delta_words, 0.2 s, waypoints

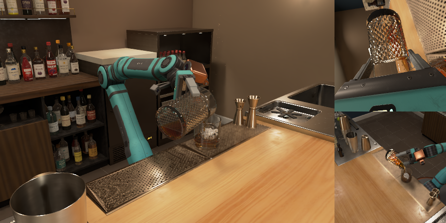R 69 245 712, 20 29 -93, -9 96 28, 93. Camera 392, 0 34 94, 100 0 0

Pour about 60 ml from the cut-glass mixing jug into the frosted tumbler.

R up 2 away 1 tipnear 1 tipleft 1 close 10
